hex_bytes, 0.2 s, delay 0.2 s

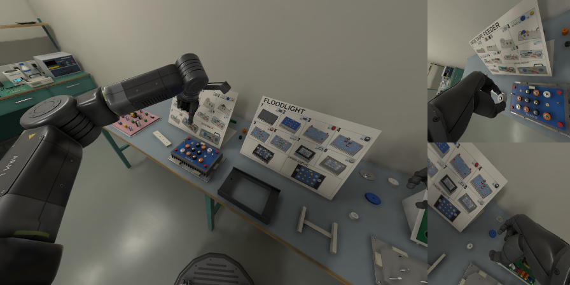R 530 358 173, 0 100 0, 46 1 89, 27, tips 15 17 124, 15 76 126, 7 43 74, -10 41 66, -21 39 60. L -95 328 472, -20 98 -8, 14 -6 -99, 7, tips 15 -32 124, 16 -64 125, 7 -45 63, -10 -43 56, -22 -42 51. Base. Head 4 42. Camera 570, 0 70 72, 100 0 0

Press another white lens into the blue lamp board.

7FD8038DC800800800B5480080080080080080080080080080080080080080080082D7EE8DC800800800FFF800800800800800800800800800800800800800800800800800800800800
